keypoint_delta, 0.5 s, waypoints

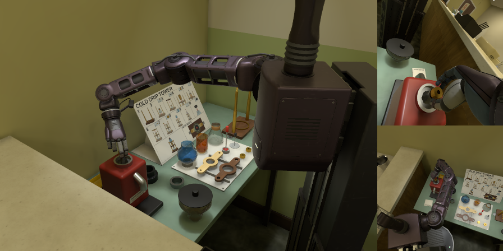R -229 611 880, 0 100 -1, 36 -1 -93, 30, tips 12 18 104, 20 60 106, 5 60 105, -9 34 55, -18 33 50. Base. Camera 860, 0 50 87, 100 0 0

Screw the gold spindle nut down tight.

R499499501497500495503501508t500499500i500499500r500500500l500500499 B500500500
